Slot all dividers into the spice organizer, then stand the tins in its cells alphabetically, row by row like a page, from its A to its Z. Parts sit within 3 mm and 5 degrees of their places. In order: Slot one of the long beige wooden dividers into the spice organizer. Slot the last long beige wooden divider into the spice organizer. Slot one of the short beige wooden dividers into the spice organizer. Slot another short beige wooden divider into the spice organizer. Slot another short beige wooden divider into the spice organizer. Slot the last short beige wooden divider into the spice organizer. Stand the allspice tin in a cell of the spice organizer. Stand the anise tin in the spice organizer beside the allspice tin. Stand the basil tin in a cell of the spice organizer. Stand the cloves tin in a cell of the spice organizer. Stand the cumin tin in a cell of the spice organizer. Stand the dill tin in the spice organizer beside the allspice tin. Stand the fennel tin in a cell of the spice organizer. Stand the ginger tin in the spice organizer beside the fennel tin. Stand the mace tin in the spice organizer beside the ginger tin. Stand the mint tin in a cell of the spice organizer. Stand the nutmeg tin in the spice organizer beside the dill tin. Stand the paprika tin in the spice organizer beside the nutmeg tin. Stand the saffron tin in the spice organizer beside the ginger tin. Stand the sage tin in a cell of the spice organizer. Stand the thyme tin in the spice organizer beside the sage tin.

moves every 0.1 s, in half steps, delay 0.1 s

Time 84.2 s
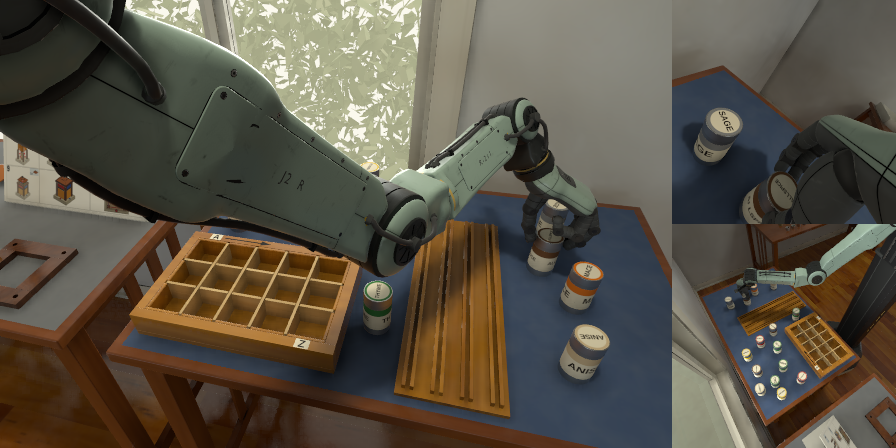C537 R595629407500600500598500481045t519524649i531588650m508589649r486548579e506572345

Rt501501500i500499500m500500501
R499502499t501505499i499498499m500499499r500500499
R499500499t501510498i499496499m500498499r500500497
R497490500t501511498i499495499m500496499r500500496
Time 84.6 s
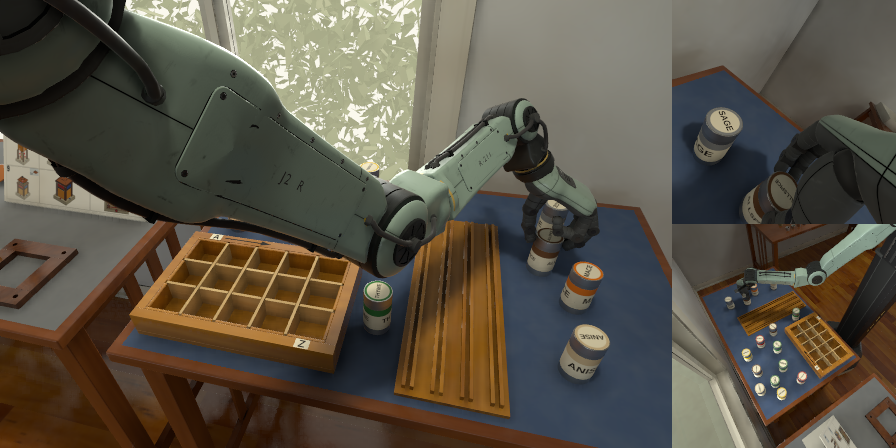C537 R595629407500600500598500481044t520524649i531587650m508587650r486548579e506572345

R493476499
R473466496500496500500t500509499i500494499r500500497
R446462493500494500500r500500497
R423466490500490500500r500501497
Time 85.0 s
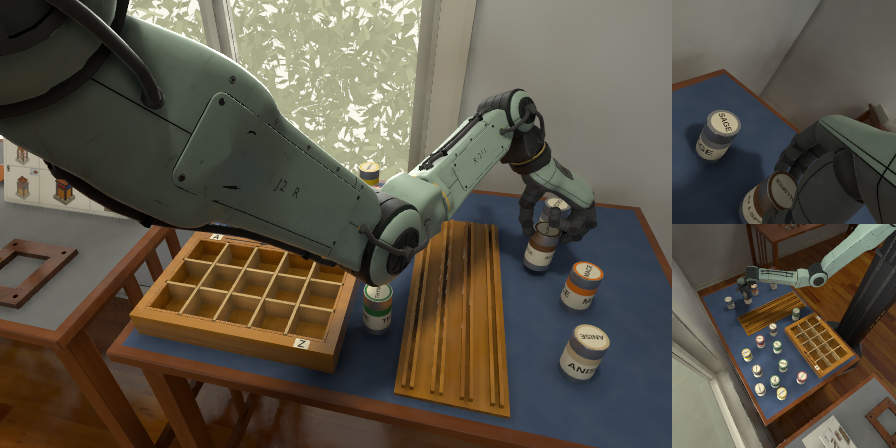C537 R591624406500600500598500482042t519525648i531587650m508587650r486548575e504574344

R411472489499484501500r500501497
R402478490499478501500r500501497
R395482491499476501500
R389484491499476501500r500501497
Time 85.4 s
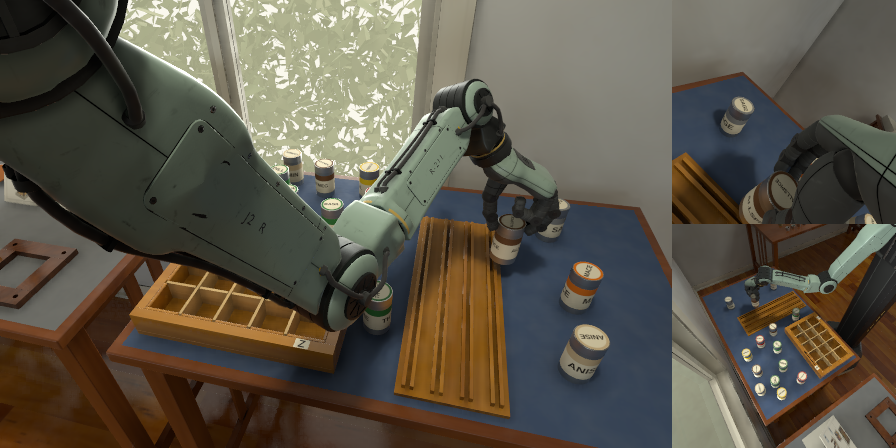C537 R571618404501600500600499495042t519525649i531586650m508587650r486549571e492584336

R391486493499474501500
R391488493500474503500
R390490494500476503500m500495498r500502499
R391490496499476501500
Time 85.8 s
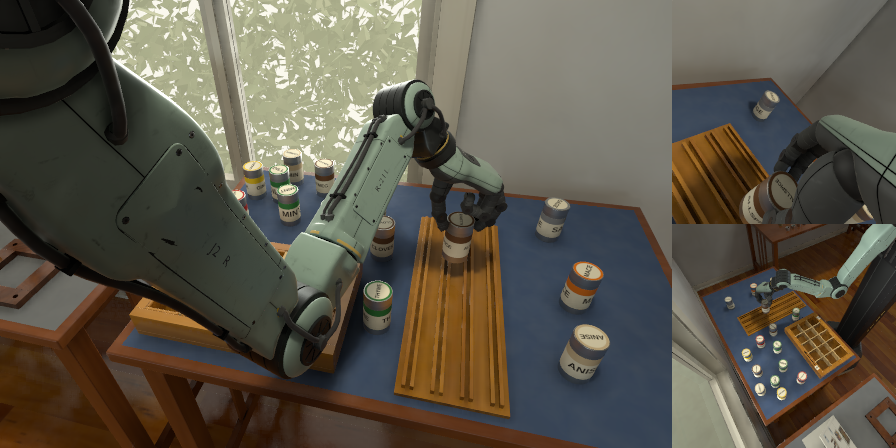C537 R547615402500600500599499514042t519525649i531586650m508587650r486550568e479592326

R391490498499474501500
R390490500500474503500
R390492500500474503500
R391492501499474501500
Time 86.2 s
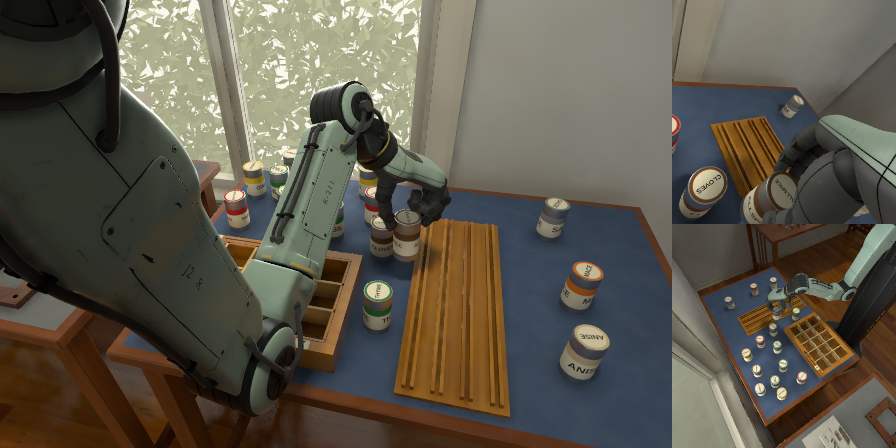C537 R523613402501600500595499533042t519525649i531586650m508587649r486552567e469596317

R391492504499476501500
R390492505500476503500
R390492505500474503500
R390492505500474503500
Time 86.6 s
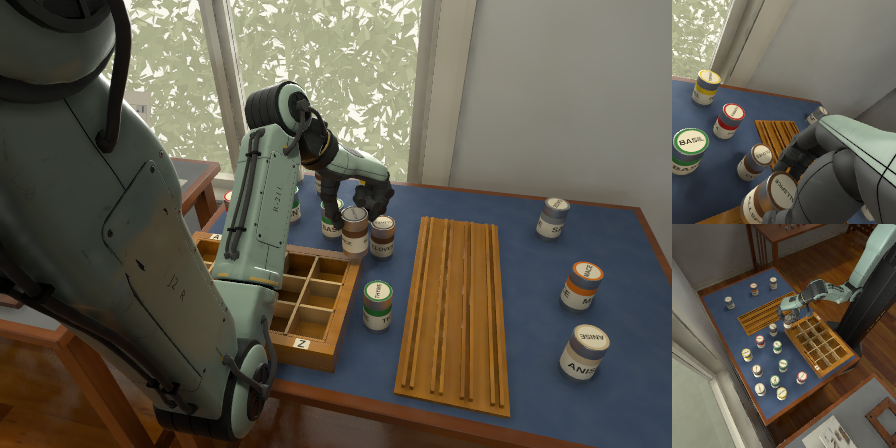C537 R499611402501600500587499550042t519525649i531586650m508587649r486552567e463598311

R390492508500474503500
R388494510499474501500
R389494513499474501500
R389494513500474503500
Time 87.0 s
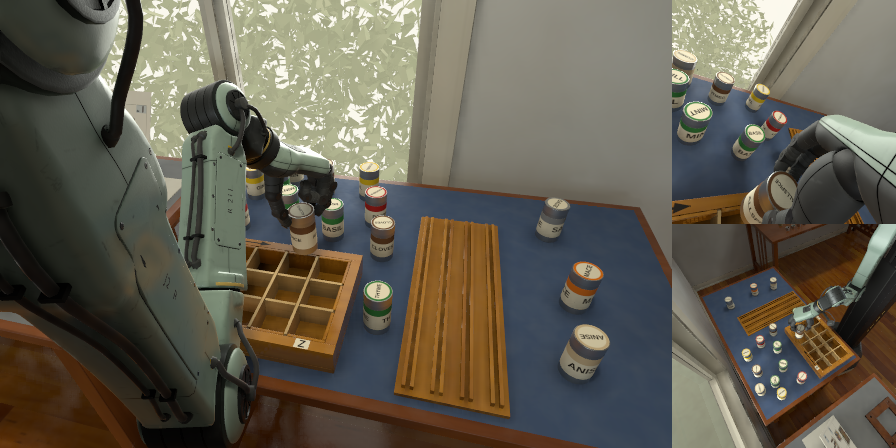C537 R475609404501600500576499565042t519525649i531586650m508587649r486552567e459598308

R390494514500474503500
R390496514500474503500
R390498517500476503500
R392502518500478503500
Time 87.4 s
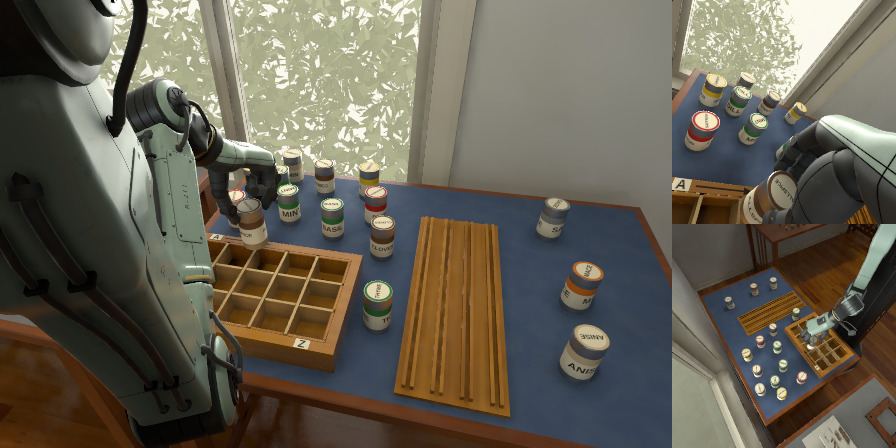C537 R451608406501600500562499579042t519525649i531586650m508587649r486552567e455598310

R397504518500482503500
R417510515499488501500
R437514511500492503500t502510498m499496499
R462520508
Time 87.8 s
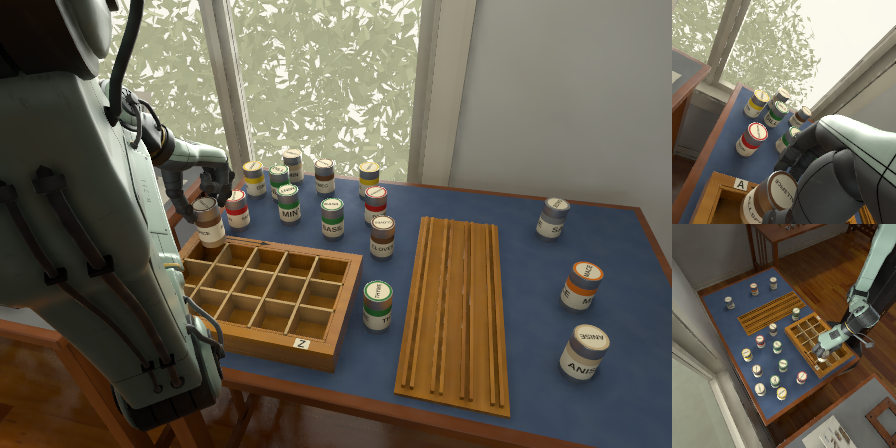C537 R431610410501600500552500585042t519525649i531586650m508587649r486552567e450597314

R485522505
R497516500500500500500
hold
hold
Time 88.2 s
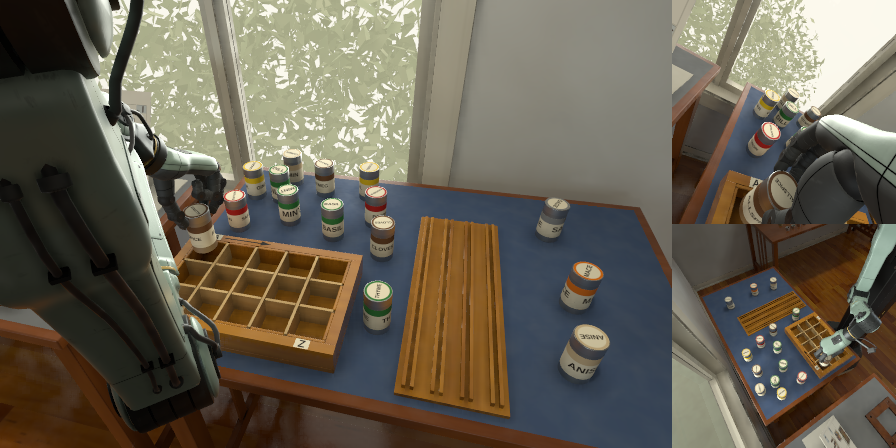C537 R427614410500600500552500586042t520525648i531586650m508587649r486552567e449597314

R501514499
R501530499
R503542497
R501546499
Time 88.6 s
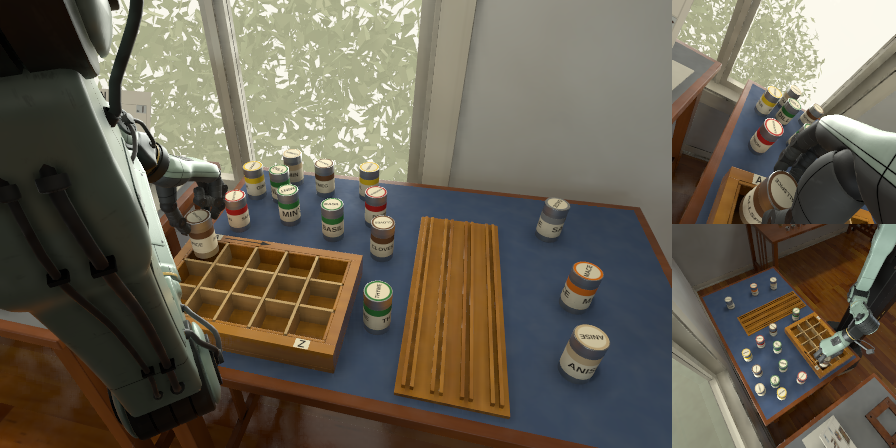C537 R428618410500600500552500586042t520525648i531586650m508587649r486552567e450597312

R500540500
R499530499t500507499i499496500m500497500
R499518499t500502500i500499500m500499500
R500508500t500499500i500500499m500501500
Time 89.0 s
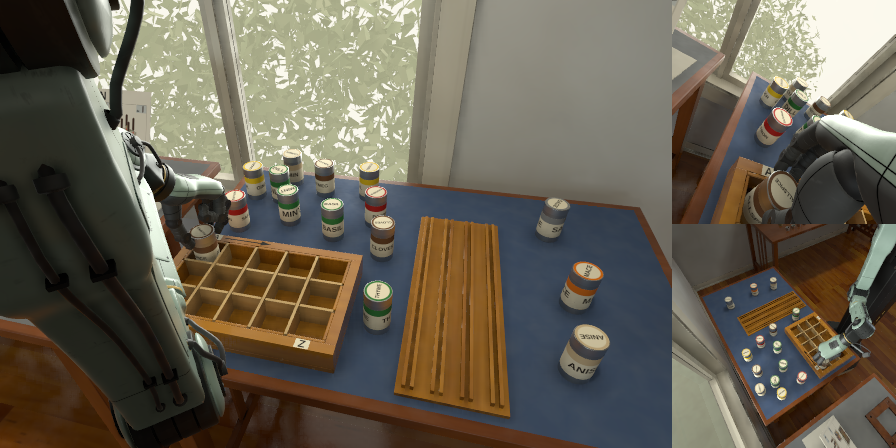C537 R428626410500600500552500586042t520525648i531586650m508587649r486552567e452598309

Ri500501500
Rm500501500
Rt500499500i500501500m500501500
Rt500498500i500502500m500503500
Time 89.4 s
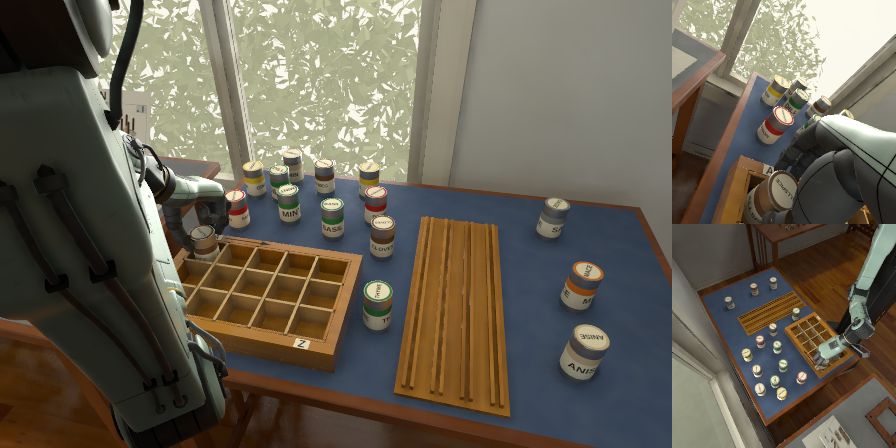C537 R428627410500600500552500586045t520523649i531588650m508588649r486552567e452598309

R500498500t500498500
R500486500i500502500m500501500r500499501
R501474499i500502500r500498505
R507466498m501500500r500497508
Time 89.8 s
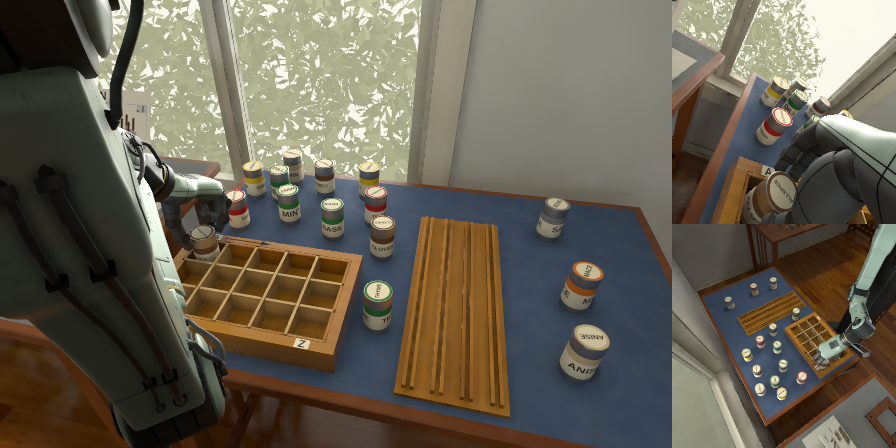C537 R428625410500600500552500586049t519522649i531590650m508590649r486551568e452598309

R517466494t500499500i500502500m500502500r500497508
R541470483t500496500i499504500m500504500r500499506
R566480474r500500504
R586488468
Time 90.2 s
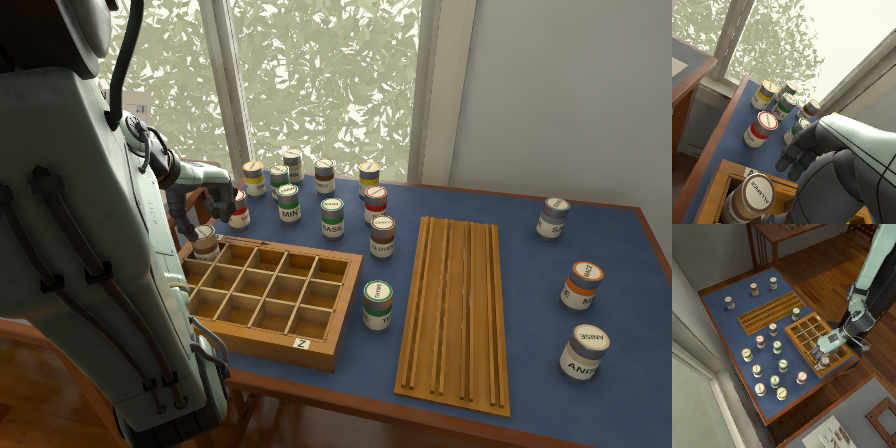C537 R434618407500600500551500586055t519519649i531593650m508593650r486548577e453598309

R597492462i500501500m500501500
R601496461r500500501
R601498461
R601500461
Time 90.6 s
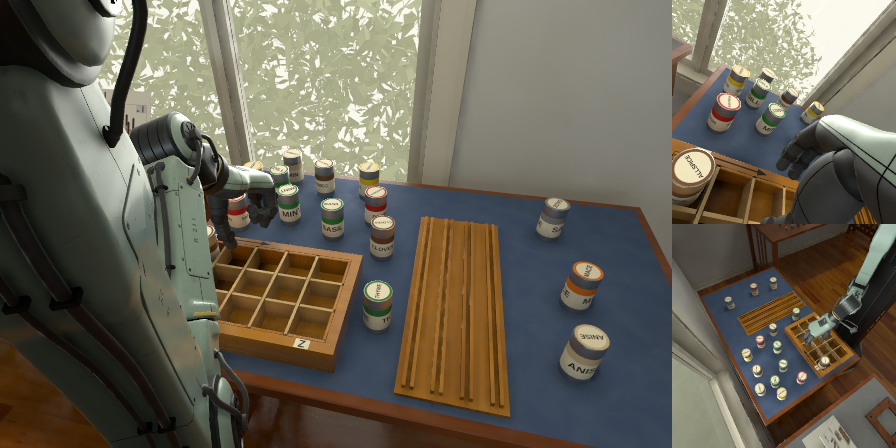C537 R455617399499600500551500586058t519518649i530595650m508594650r486549579e458599298

R601500461
R597500462
R594498465
R590500467
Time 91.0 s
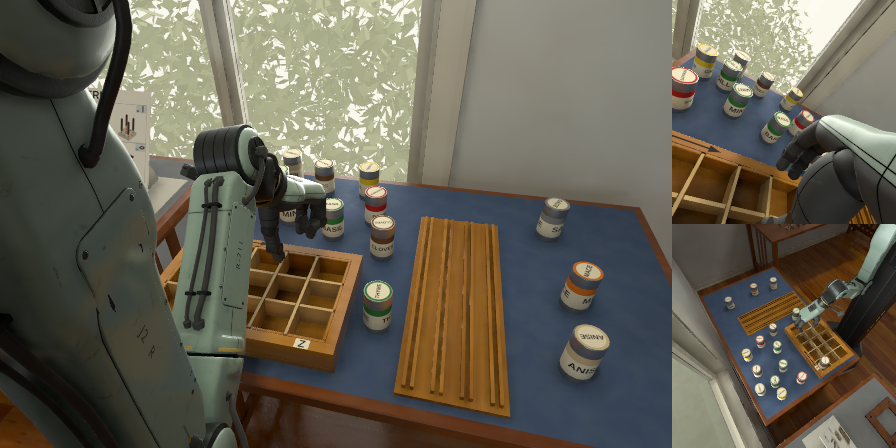C537 R477616391499600500551501586058t519518649i530595650m508594650r486549580e459599287

R588500465
R588500465
R587500467
R588500468
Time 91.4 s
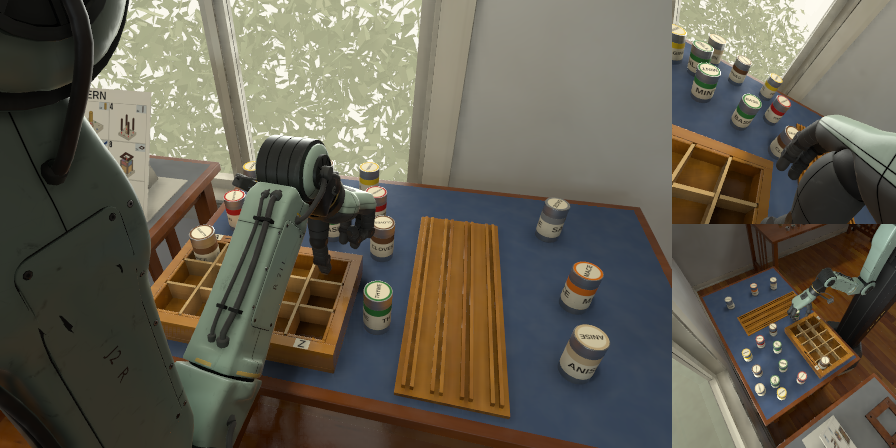C537 R497616383499600500551500586058t519518649i530595650m508594650r486549580e456599285

R590498467
R593498464
R595500464
R600500462
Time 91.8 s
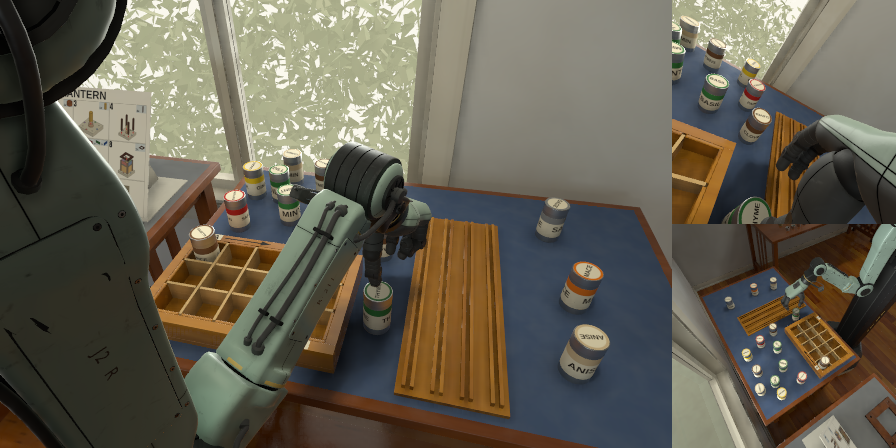C537 R517616375499600500551500586058t519518649i530595650m508594650r486549580e456599289

R602500462
R602500462
R601500461
R601500461
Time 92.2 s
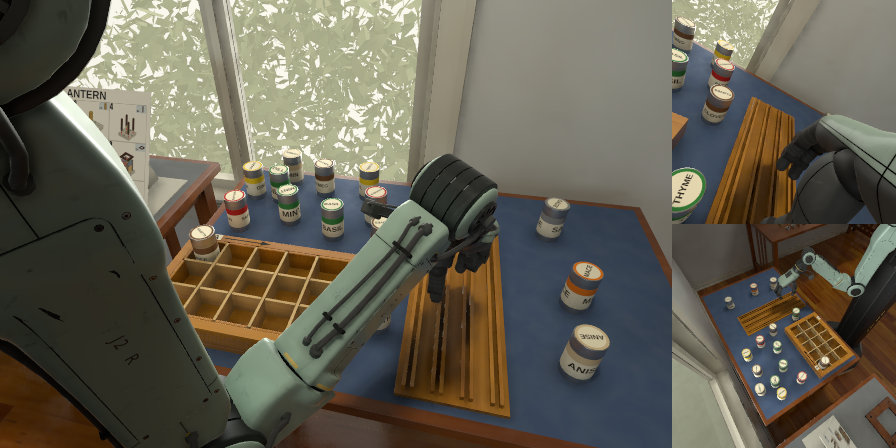C537 R540616367499600500551500586058t519518649i530595650m508594650r486549580e464599296

R600500462
R600502462
R602502462
R600502462
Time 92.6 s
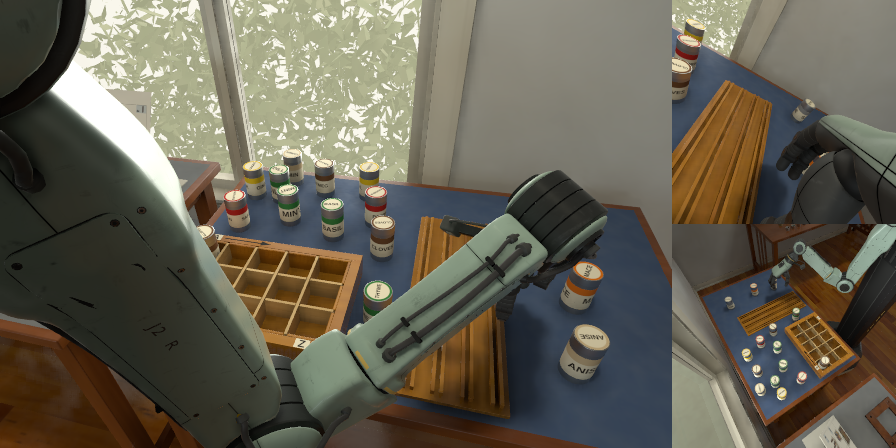C537 R562617358499600500551500586058t519518649i530595650m508594650r486549580e477597301

R597504462
R591506465
R573508473
R552510480
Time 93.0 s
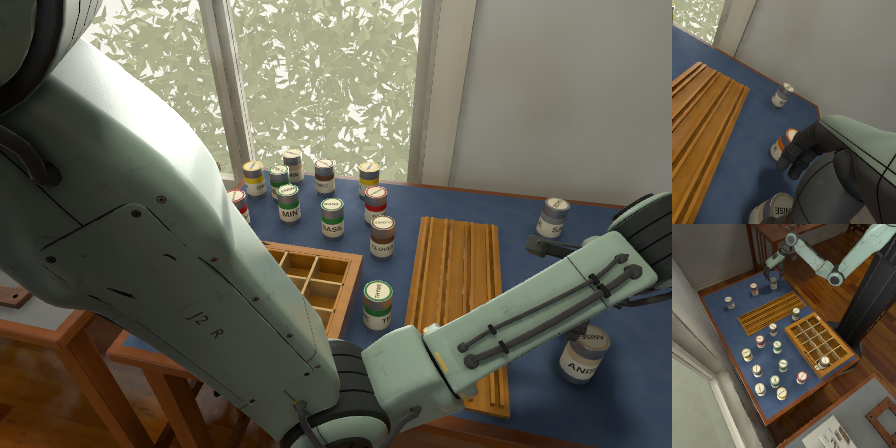C537 R581618351499600500551500586058t519518649i530595650m508594650r486549580e493593302

R527516489
R510520496
R500514500
hold
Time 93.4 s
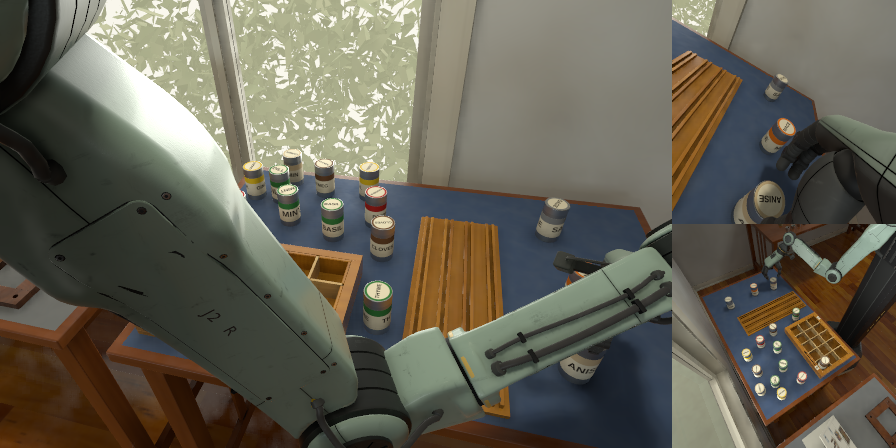C537 R588621348499600500551500586058t519518649i530595650m508594650r486549580e498591302

hold
hold
R499510501
R499522501t500502500i500499500m500499500
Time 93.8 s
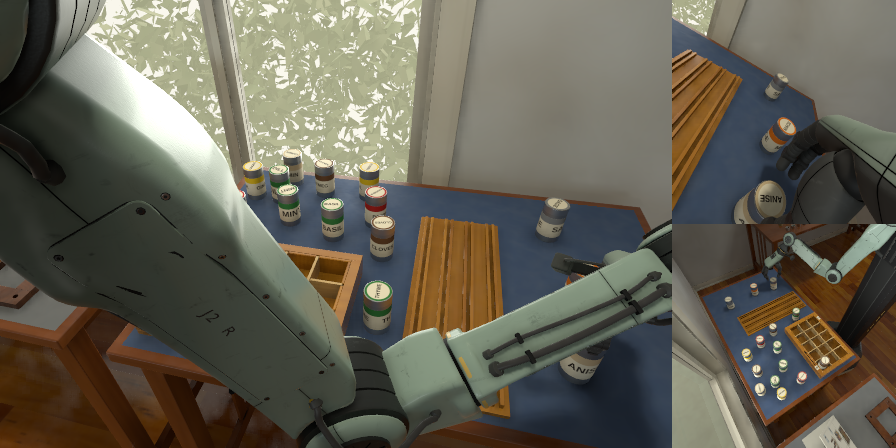C537 R588622348500600500552500586058t519518649i530595650m508594650r486549580e498592302

R499530501t500505500i500495500m500496500
R500530500t500505500
R500524500t500504500i500495500m500496500
R500516500t500504500i500495500m500496500
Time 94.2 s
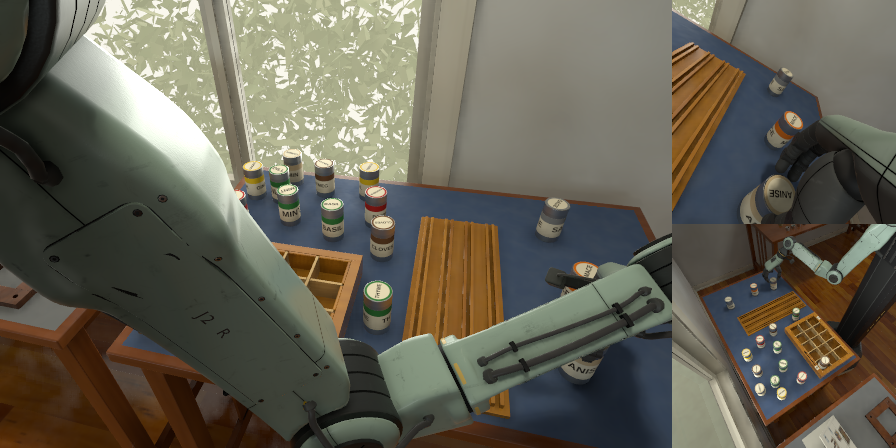C537 R588627348500600500552500586051t519521649i530591650m508591649r486549580e496592301

Ri500495500m500496500
Rt500504500i500496500m500496500
Rt500499500i500501500m500496500
R500500500i500501500m500496500
Rt500504500i500498500m501500500
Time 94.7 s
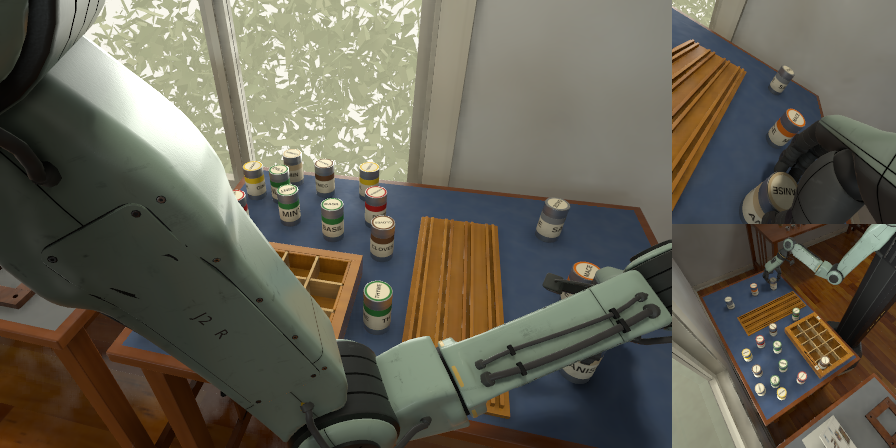C537 R588629348500600500552500586045t519523649i531587650m508586650r486549580e495592301

Rt501510498i500495499m500499499r500500497
R500498500t501513498i500494499m500498499r500500496
R499488501m500496499
R496474502i499494499m500495499r500500497
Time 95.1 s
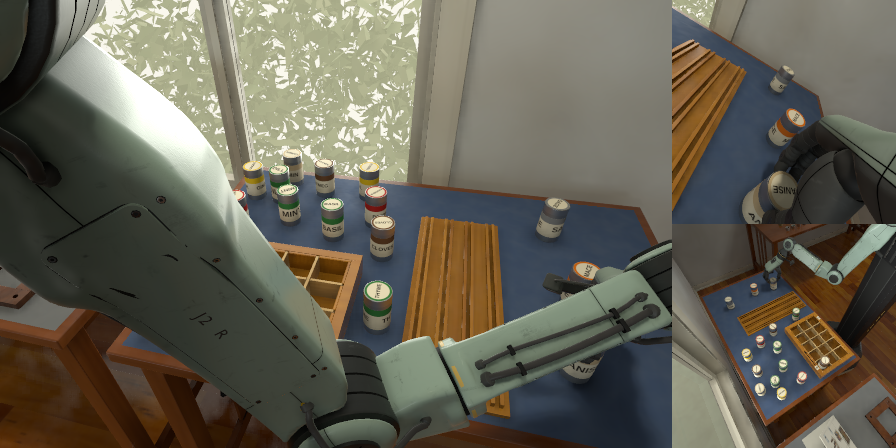C537 R588629348500600500552500586042t520525648i531586650m508587650r486549576e495592301

R483456506r500500497
R468444513r500500497
R444444524r500501497
R424448530r500501497
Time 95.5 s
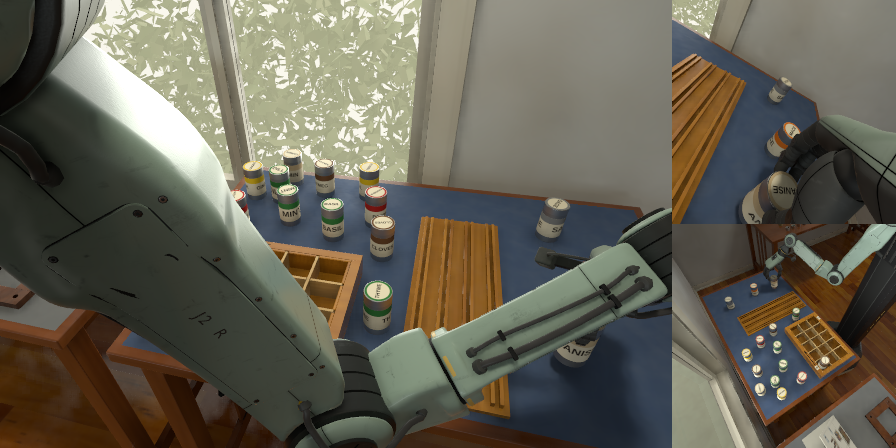C537 R583619351500600500552500586042t520525648i531586650m508586650r486549573e494593302

R412456535
R408464539r500501497
R405470539
R403474538
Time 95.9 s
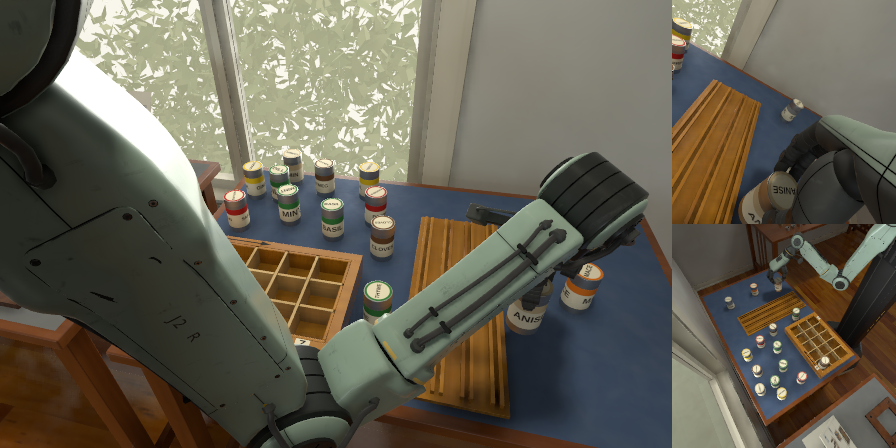C537 R564610359501600500552500586042t520525649i531586650m508586650r486550569e484596303

R402478539r500501498
R401482541
R402484542
R403484540
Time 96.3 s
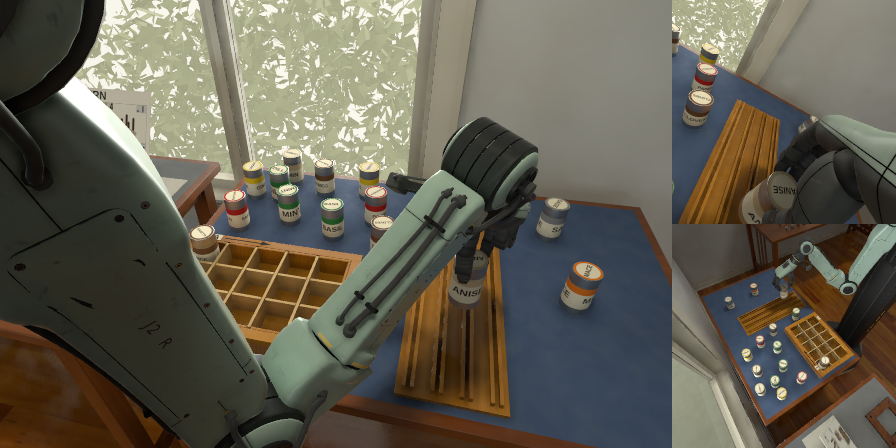C537 R542605367501600500552500586042t520525649i531586650m508586650r486551567e473598301

R402484539
R402486539
R401488541
R401490541
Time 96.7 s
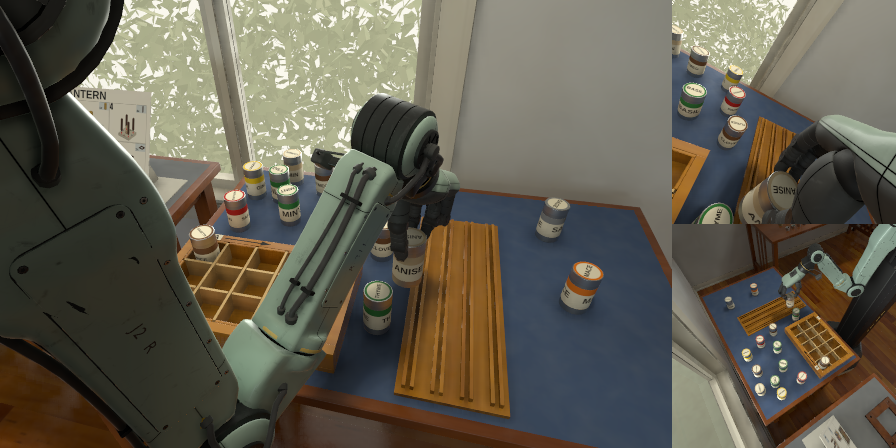C537 R520602376501600500552500585042t520525649i531586650m508586650r486551567e465599299

R403492538
R406490538
R409492538
R409494538
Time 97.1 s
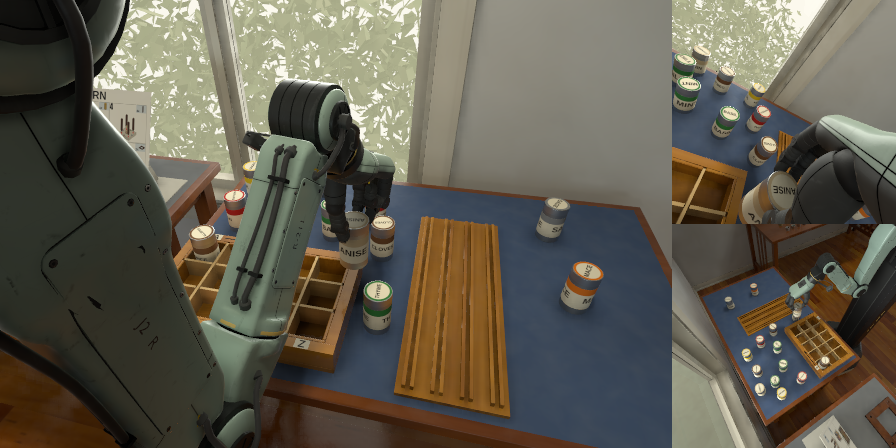C537 R499600384501600500552500586042t520525649i531586650m508586650r486551567e461599297

R409494538
R406496538
R405498539
R402502539
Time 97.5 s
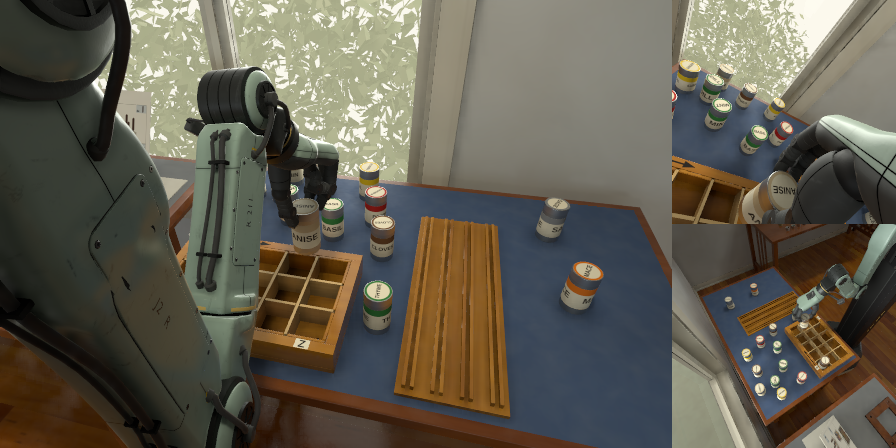C537 R478599393501600500552500585042t520525649i531586650m508586650r486551567e460599300

R402506539
R402512539
R406520538
R419528533
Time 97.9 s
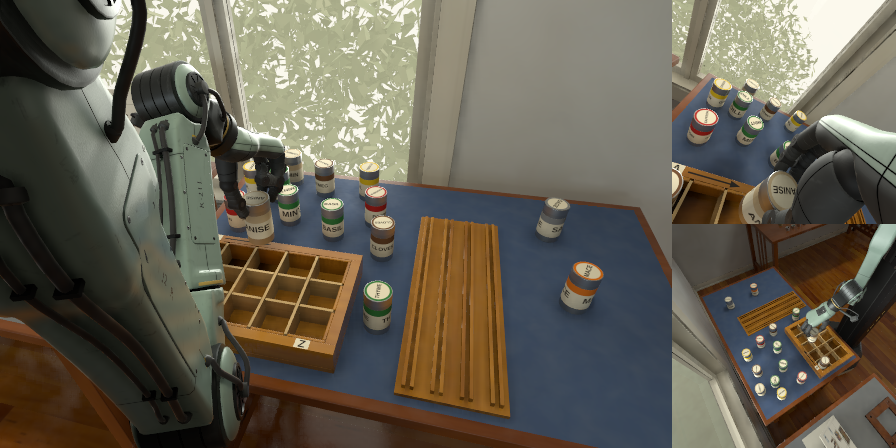C537 R456601402501600500552500586042t520525649i531586650m508586650r486551567e457598307

R437536526
R457544517
R478544509
R494536503
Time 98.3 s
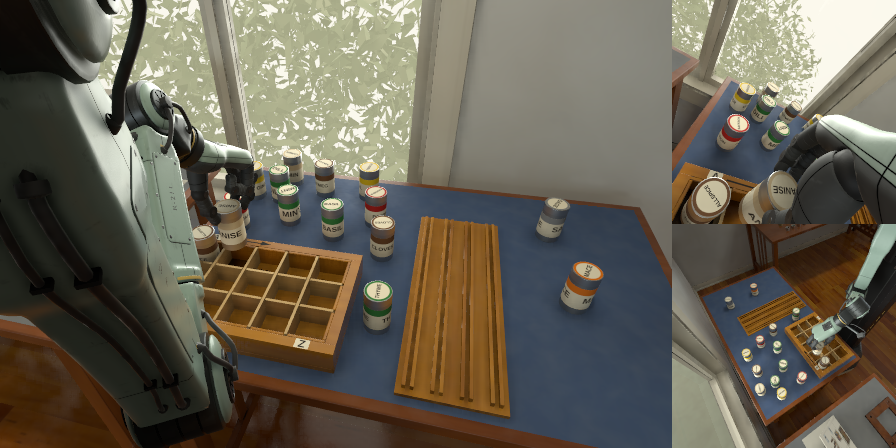C537 R444610407501600500552500586042t520525649i531586650m508586650r486551567e454598309

R500522500
hold
hold
hold
hold
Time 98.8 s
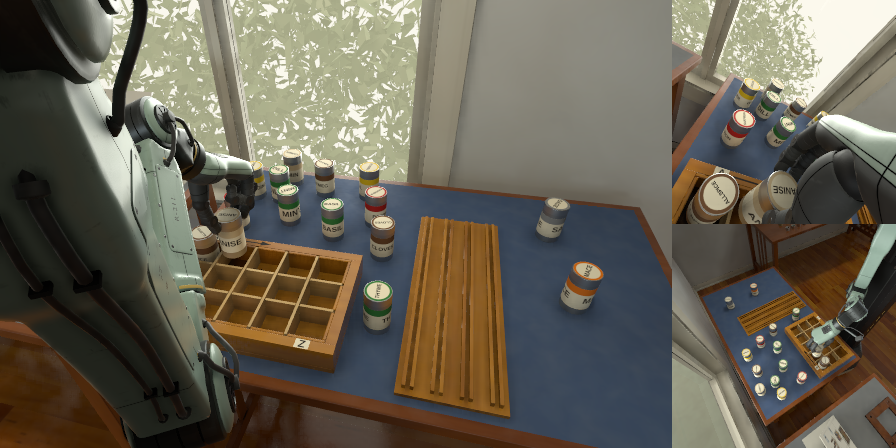C537 R443614407500600500552500586042t520525649i531586650m508586650r486551567e455598307

R500512497501500499500
R498526496
R500538497501500499500
R501546499
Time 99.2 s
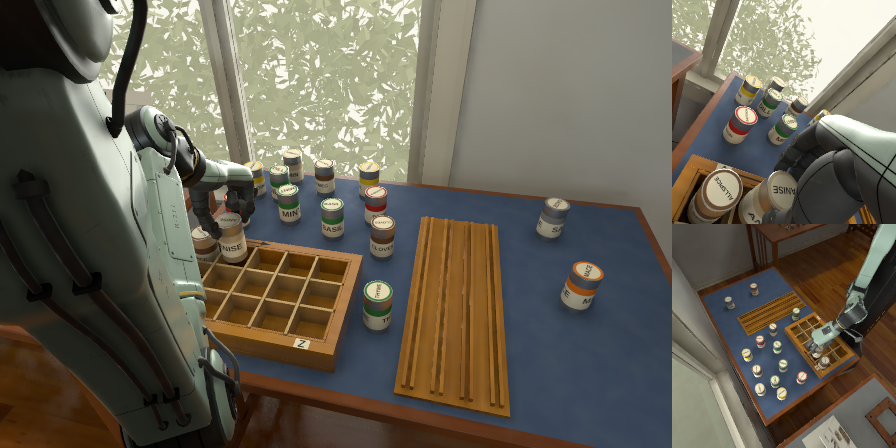C537 R443618406501600501552499586042t520525649i531586650m508586650r486551567e455599305

R500540500
R500530500t500507499i500496499m500496499
R500518500t500502500i500499500m500499500
R500508500t500499500i500501500m500501500
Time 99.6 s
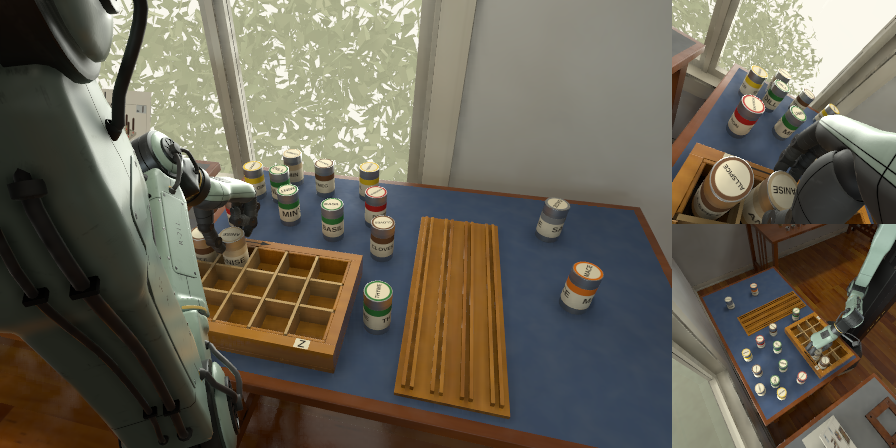C537 R443626406501600501552499586042t520525649i531586650m508586650r486551567e457599302

R500502500
Rt500499500i500501500m500501500
Ri500501500m500501500
Rt500497500i500503500m500503500
hold
R500498500t500498500i500503500m500503500r500499502
